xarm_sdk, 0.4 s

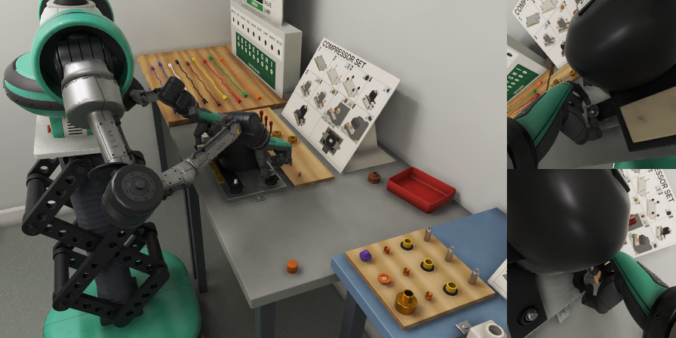R 448 -239 844, 12 -17 -98, 81 58 0, 10, tips 18 29 106, 17 65 108, 6 44 67, -10 41 60, -22 40 54. L 340 -19 837, 0 0 -100, -99 -17 0, 17, tips 18 -25 107, 17 -69 108, 7 -45 66, -10 -42 58, -22 -41 53. Base. Camera 53 -1113 1485, 30 78 -55, 93 -36 -1
right.set_servo_cartesian([447.5, -239.3, 843.6, -179.9, 12.3, 125.5])
right.set_gripper_position(91)
right.move_thumb(18.2, 29.0, 106.2)
right.move_index(17.4, 64.8, 108.1)
right.move_middle(6.1, 43.8, 67.4)
right.move_ring(-10.3, 41.4, 59.8)
right.move_little(-21.9, 40.0, 54.5)
left.set_servo_cartesian([340.1, -18.5, 836.7, -179.9, 0.2, -80.3])
left.set_gripper_position(147)
left.move_thumb(17.7, -25.0, 106.8)
left.move_index(17.3, -68.7, 107.9)
left.move_middle(6.6, -44.5, 65.6)
left.move_ring(-10.4, -41.9, 57.8)
left.move_little(-21.6, -40.7, 52.5)
base.move(0.0, 0.0, 0.0)

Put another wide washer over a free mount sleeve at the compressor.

right.set_servo_cartesian([447.7, -239.0, 843.8, -179.9, 12.2, 125.5])
right.set_gripper_position(58)
right.move_thumb(17.2, 31.0, 106.2)
right.move_index(17.8, 61.5, 107.0)
right.move_middle(6.1, 43.8, 68.2)
right.move_ring(-10.3, 41.4, 60.6)
right.move_little(-21.3, 40.5, 54.2)
left.set_servo_cartesian([340.4, -18.5, 874.7, -179.8, 0.1, -80.4])
left.set_gripper_position(173)
left.move_thumb(16.8, -22.7, 106.7)
left.move_index(16.5, -70.6, 107.9)
left.move_middle(6.6, -43.5, 72.6)
left.move_ring(-10.4, -40.9, 63.8)
left.move_little(-21.3, -38.7, 58.4)
base.move(0.0, -0.1, 0.0)
